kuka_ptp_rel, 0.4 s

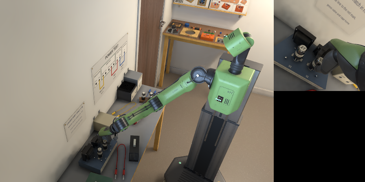R joints 22 36 72 -81 66, 514 -540 107, 0 0 -100, 23 -97 0, 21, tips 15 29 124, 23 65 125, 6 64 125, -10 40 64. Torso joints 773. Base. Camera 1237 104 1300, -67 -40 -63, -54 84 4

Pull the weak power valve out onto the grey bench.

PTP_REL {A1 0.25, A2 0.05, A3 0.39, A4 -0.74, A5 0.04}
GRIP(5.4)
SET_thumb({thumb_x 0.0, thumb_y 3.8, thumb_z -2.0})
SET_index({index_x -0.2, index_y -3.1, index_z -0.5})
SET_middle({middle_x 0.3, middle_y -3.2, middle_z -1.1})
SET_ring({ring_x 0.0, ring_y -0.2, ring_z -3.7})
